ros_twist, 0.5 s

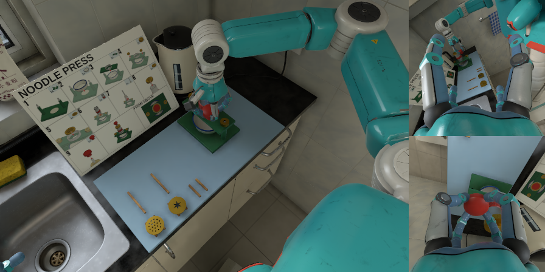R 452 -315 203, 0 -1 -100, 81 -59 1, 37, tips 0 -26 122, 25 0 122, 0 24 122, -26 0 122. L 364 188 341, -22 -97 -14, -93 16 34, 126, tips 0 73 123, 73 0 123, 0 -73 123, -73 0 123. Base. Camera 158 40 771, 37 -41 -83, -76 -65 -1

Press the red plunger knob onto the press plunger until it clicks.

right_twist: {linear: {x: 0.101, y: -0.107, z: 0.123}, angular: {x: 0.00, y: 0.00, z: 0.00}}
right_gripper: {position: 0.022}
right_thumb: {thumb_x: 0.000, thumb_y: 0.000, thumb_z: 0.000}
right_index: {index_x: 0.000, index_y: 0.000, index_z: 0.000}
right_middle: {middle_x: 0.000, middle_y: 0.000, middle_z: 0.000}
right_ring: {ring_x: 0.000, ring_y: 0.000, ring_z: 0.000}
left_twist: {linear: {x: 0.000, y: 0.000, z: 0.000}, angular: {x: 0.00, y: 0.00, z: 0.00}}
left_gripper: {position: 0.126}
left_thumb: {thumb_x: 0.000, thumb_y: 0.000, thumb_z: 0.000}
left_index: {index_x: 0.000, index_y: 0.000, index_z: 0.000}
left_middle: {middle_x: 0.000, middle_y: 0.000, middle_z: 0.000}
left_ring: {ring_x: 0.000, ring_y: 0.000, ring_z: 0.000}
cmd_vel: {linear: {x: 0.000, y: 0.000}, angular: {z: 0.000}}
